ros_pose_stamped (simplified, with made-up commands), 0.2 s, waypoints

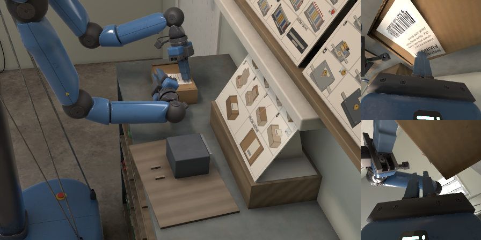R 488 -23 115, -6 100 7, -53 3 -85, 14. L 598 -2 82, 15 -35 -93, 76 64 -11, 0. Base. Camera 160 -1668 1124, 20 79 -59, 97 -22 3
right_pose: {position: {x: 0.4881, y: -0.0229, z: 0.1154}, orientation: {x: -0.660, y: 0.168, z: 0.224, w: 0.697}}
right_gripper: {position: 0.0140}
left_pose: {position: {x: 0.5984, y: -0.0018, z: 0.0816}, orientation: {x: 0.404, y: 0.894, z: -0.128, w: 0.144}}
left_gripper: {position: 0.0000}
base: {forward: 0.0000, left: 0.0000, turn_left: 0.000}

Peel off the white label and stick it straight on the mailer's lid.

right_pose: {position: {x: 0.4738, y: -0.0572, z: 0.1190}, orientation: {x: -0.711, y: 0.213, z: 0.204, w: 0.638}}
left_pose: {position: {x: 0.5986, y: -0.0018, z: 0.0798}, orientation: {x: 0.405, y: 0.894, z: -0.129, w: 0.142}}
base: {forward: 0.0002, left: 0.0000, turn_left: 0.000}
